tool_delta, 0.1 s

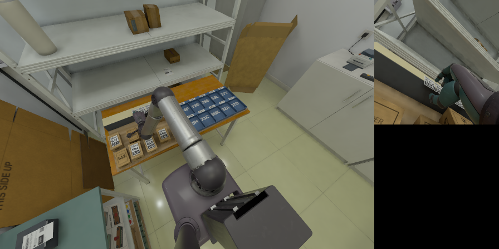R -382 766 587, -34 71 62, -34 -71 62, 22, tips 15 21 124, 15 73 126, 7 43 75, -10 40 66, -21 39 59. Base. Camera 1619, 0 83 56, 100 0 0

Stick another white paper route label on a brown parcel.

R500501506500500500495t500505501i500494500m500500500r500500500l500500500 B500500500
